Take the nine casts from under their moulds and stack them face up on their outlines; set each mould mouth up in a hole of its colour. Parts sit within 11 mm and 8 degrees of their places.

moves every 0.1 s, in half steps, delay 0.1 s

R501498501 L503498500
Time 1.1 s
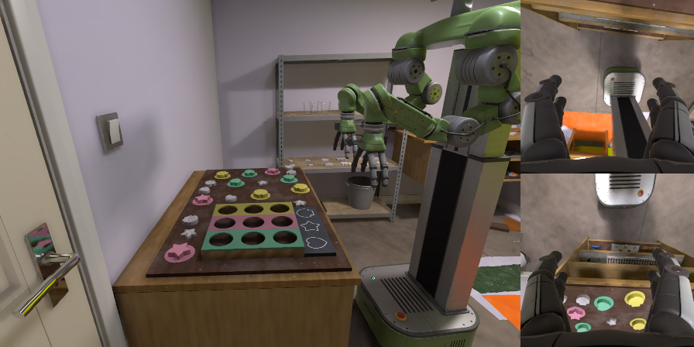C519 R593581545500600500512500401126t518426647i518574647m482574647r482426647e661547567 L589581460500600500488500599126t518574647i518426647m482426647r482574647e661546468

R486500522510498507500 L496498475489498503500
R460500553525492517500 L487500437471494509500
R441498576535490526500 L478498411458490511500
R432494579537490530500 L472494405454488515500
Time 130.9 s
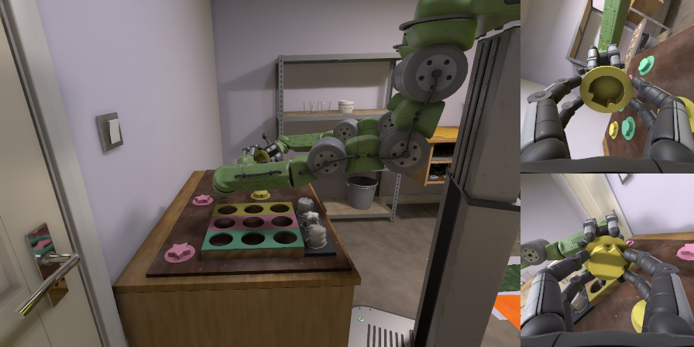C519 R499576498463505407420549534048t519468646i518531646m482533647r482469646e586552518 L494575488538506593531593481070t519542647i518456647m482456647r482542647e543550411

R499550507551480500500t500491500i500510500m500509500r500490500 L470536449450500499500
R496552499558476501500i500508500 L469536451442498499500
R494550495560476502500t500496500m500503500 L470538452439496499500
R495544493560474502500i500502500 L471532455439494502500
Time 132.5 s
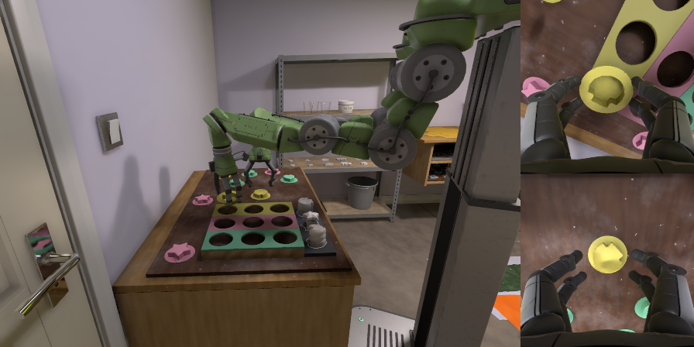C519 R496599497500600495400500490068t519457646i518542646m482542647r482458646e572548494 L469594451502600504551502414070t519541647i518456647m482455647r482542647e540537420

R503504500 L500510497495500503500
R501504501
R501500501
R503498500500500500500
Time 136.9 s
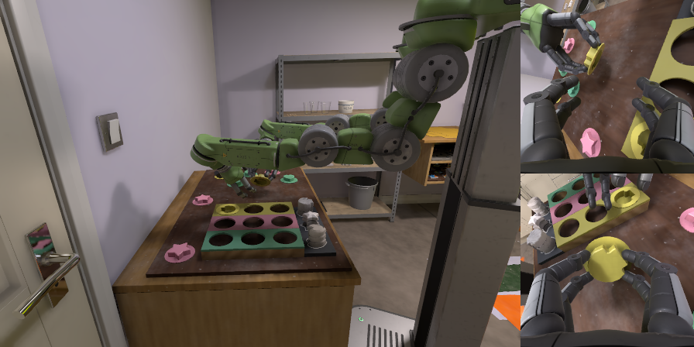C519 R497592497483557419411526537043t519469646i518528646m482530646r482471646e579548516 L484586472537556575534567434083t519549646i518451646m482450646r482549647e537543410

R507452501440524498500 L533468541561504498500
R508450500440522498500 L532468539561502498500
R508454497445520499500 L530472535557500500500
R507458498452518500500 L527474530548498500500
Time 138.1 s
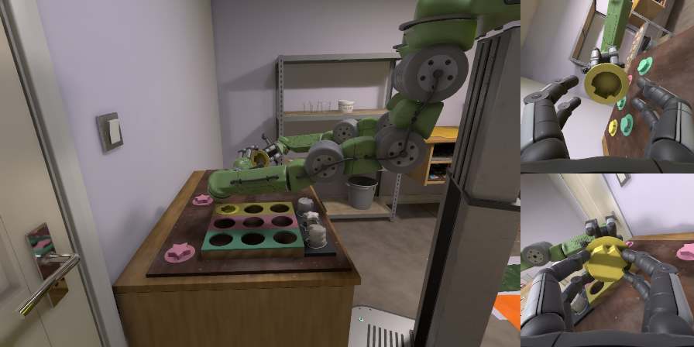C519 R498575497461499408421551533043t519469646i518528646m482530646r482471646e587553517 L494575485539499592534593486083t519550646i518451646m482450646r482549647e542552411

hold
hold
L503498497
hold
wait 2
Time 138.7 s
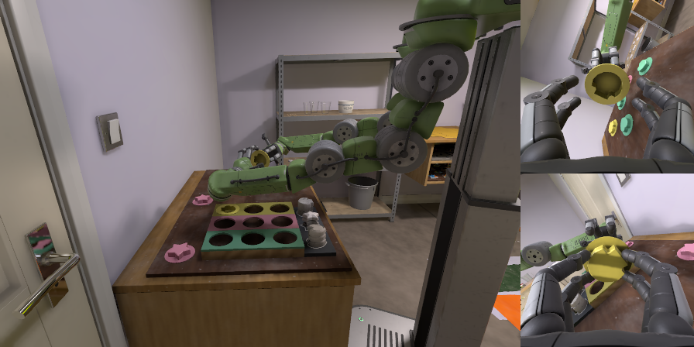C519 R498575497461500408421551533043t519469646i518528646m482530646r482471646e587553517 L494575485539500592534593486083t519550646i518451646m482450646r482549647e542552411

L505500512499498501500
L508500524
L511498526
L511498523
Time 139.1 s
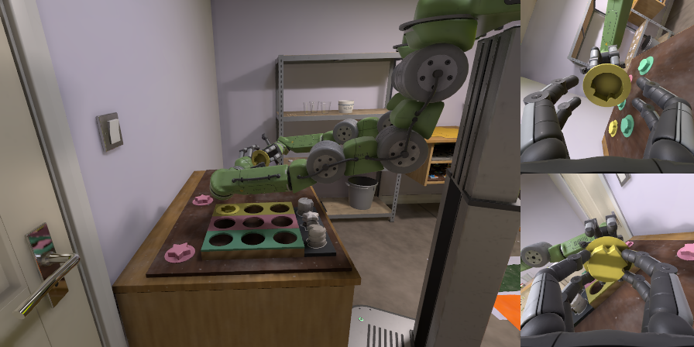C519 R498575497461500408421551533043t519469646i518528646m482530646r482471646e587553517 L495575489538500592533593486083t519550646i518451646m482450646r482549647e543553412

L508498515
L505498510
hold
L503498500
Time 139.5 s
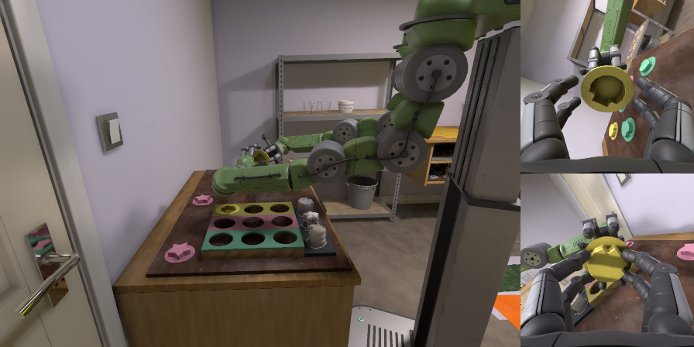C519 R498575497461500408421551533043t519469646i518528646m482530646r482471646e587553517 L495575492538500592533593486083t519549646i518451646m482450646r482549647e543553413

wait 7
L503498500499500499500
L503500500497500497500
hold
L503498500
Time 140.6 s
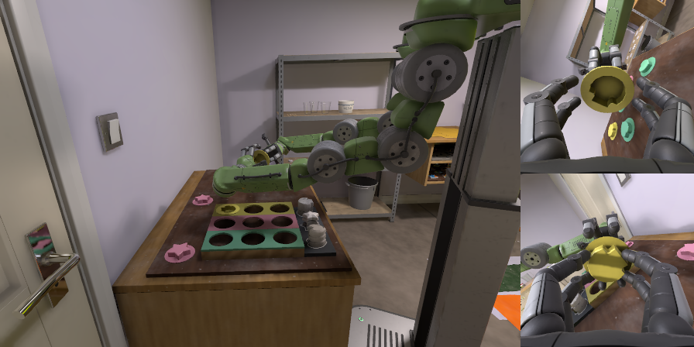C519 R498575497461500408421551533043t519469646i518528646m482530646r482471646e587553517 L496575492538501592534593485083t519550646i518451646m482450646r482549647e544553413

hold
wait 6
Lt500495500i500504500m500504500r500496500
hold
Lt500495500i500504500m500504500
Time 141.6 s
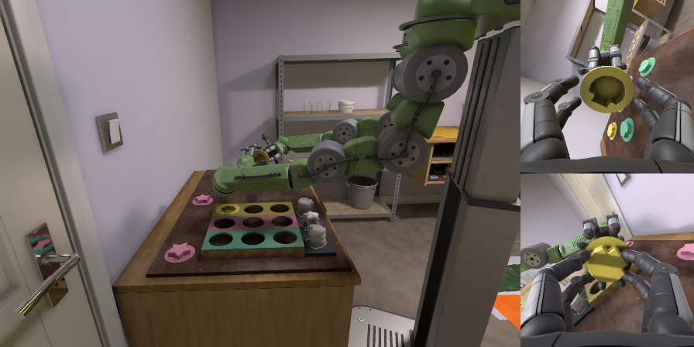C519 R498575497461500408421551533043t519469646i518528646m482530646r482471646e587553517 L496575492538501592534593485077t519546646i518453646m482453646r482546647e544553413

Lt500495500i500504500m500504500r500496500
Lr500496500
Lt500496500i500503500m500503500
Lt499496500i500503500m500503500r500497500
Lt499495500r500496500
Li500504500m500504500
Lt500495500
Lt500495500
hold
Rt499506499i501492498m501491498r501508499
R503498500t500502500i500497500m500497500r500503500
R503496500t500499500i500501500m500501500r500499500 L501496499
Rt500499500i500501500m500501500 L501494499
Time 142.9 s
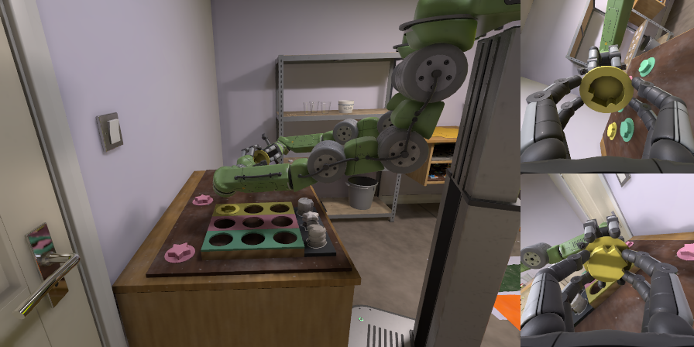C519 R498575497461500408421551533044t519469646i518529646m482531646r482470646e587553517 L496575492538501592534593485070t518542647i518456646m482456646r482543647e544553413

R503496503503500500500t500498500i500502500m500502500r500498500 L501496496
R511506526508500497500t500498500i500502500m500502500r500498500 L496506478490502499500
R517518553514500494500t500494500i500507500m500506500r500494500 L490516457477502498500
R518532573526500489500t500493500i500509500m500507500r500492500 L490526448462502498500
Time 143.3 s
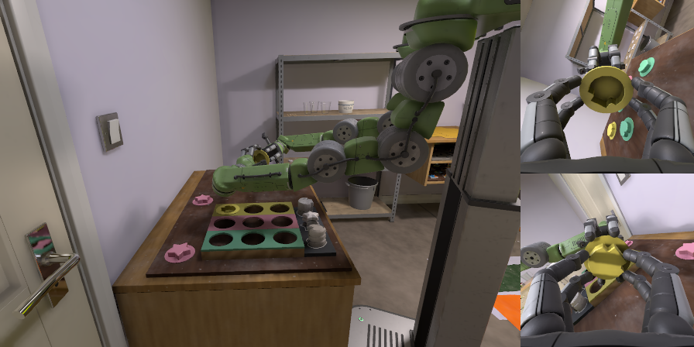C519 R499576501461504408421551535049t519466646i518531646m482533646r482468646e587552519 L495576489539505592535592480070t518542647i518456646m482456646r482542647e543552412

R516544578539500484500m500506500 L493534451449504497500
R513548581547500480500 L497536455442502499500
R510548582550500477500m500502500 L497536455441500501500
R510546582553500477500 L499536456439496502500
